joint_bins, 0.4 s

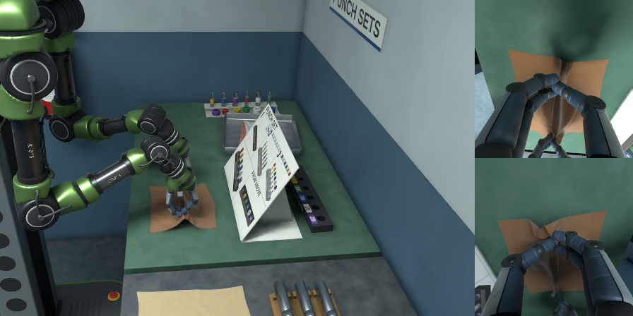R joints -21 -12 122 -13 -73 -160, 427 -114 872, 0 0 -100, -100 -2 0, 0, tips 0 -7 142, 12 6 144, -12 6 144. L joints -30 -9 121 -19 -78 -151, 417 65 879, -1 0 -100, 100 1 -1, 0, tips 0 5 141, 12 -1 142, -12 3 145. Torso joints 644. Base. Camera 380 -1304 1798, 15 84 -52, 99 -15 4

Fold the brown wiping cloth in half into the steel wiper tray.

128 130 133 128 122 126 0 128 128 128 128 127 128 128 128 128 128 129 132 128 123 126 0 128 128 128 128 128 128 128 126 128 128 128 128 128
